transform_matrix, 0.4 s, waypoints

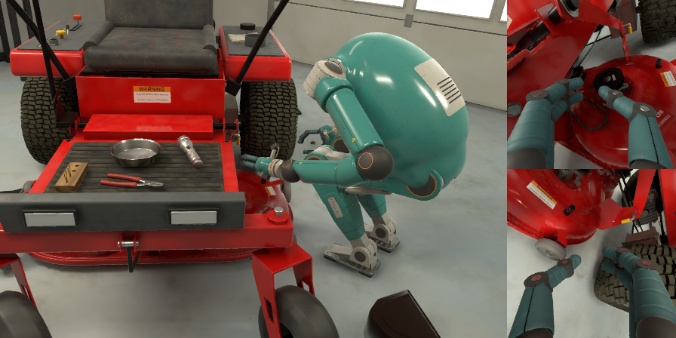R 400 -123 287, 75 36 -56, 64 -15 75, 30, tips 0 -24 145, 12 23 147, -12 22 146. L 367 304 368, 92 -24 -30, -37 -76 -53, 22, tips 0 19 144, 12 -20 146, -12 -20 145. Base. Camera -508 1434 1086, 54 -71 -46, -78 -62 5
right matrix: -0.183 0.641 0.745 0.400 0.921 -0.152 0.358 -0.123 0.342 0.752 -0.563 0.287; gripper: 0.030; thumb: 0.000 -0.024 0.145; index: 0.012 0.023 0.147; middle: -0.012 0.022 0.146
left matrix: 0.103 -0.373 0.922 0.367 -0.602 -0.761 -0.240 0.304 0.792 -0.531 -0.303 0.368; gripper: 0.022; thumb: 0.000 0.019 0.144; index: 0.012 -0.020 0.146; middle: -0.012 -0.020 0.145
base: 0.000 0.000 0.000

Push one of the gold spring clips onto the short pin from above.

right matrix: -0.183 0.641 0.745 0.401 0.922 -0.152 0.357 -0.123 0.342 0.752 -0.563 0.287; middle: -0.012 0.023 0.146
left matrix: 0.038 -0.268 0.963 0.324 -0.543 -0.814 -0.205 0.365 0.839 -0.515 -0.177 0.433; gripper: 0.027; thumb: 0.000 0.023 0.145; index: 0.012 -0.022 0.147; middle: -0.012 -0.022 0.146
base: 0.000 0.000 0.001
